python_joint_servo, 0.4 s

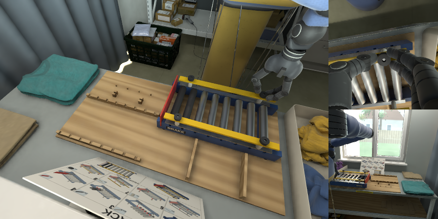R joints 93 13 -111 117 -70 -7 121, 548 68 135, 0 1 -100, 31 95 1, 22, tips 0 -24 176, 15 16 177, -15 25 178. Torso joints 824. Base. Camera 1105 -225 653, -57 -14 -81, -24 97 0
arm.servo_j([1.615, 0.223, -1.941, 2.049, -1.226, -0.128, 2.112])
arm.gripper.move(0.022)
arm.move_thumb(0.000, -0.024, 0.176)
arm.move_index(0.015, 0.016, 0.177)
arm.move_middle(-0.015, 0.025, 0.178)
torso.move(0.824)
base.move(0.000, 0.000, 0.000)

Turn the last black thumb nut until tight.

arm.servo_j([1.616, 0.223, -1.940, 2.049, -1.227, -0.128, 2.114])
arm.gripper.move(0.033)
arm.move_thumb(0.000, -0.027, 0.177)
arm.move_index(0.015, 0.028, 0.177)
arm.move_middle(-0.015, 0.028, 0.178)
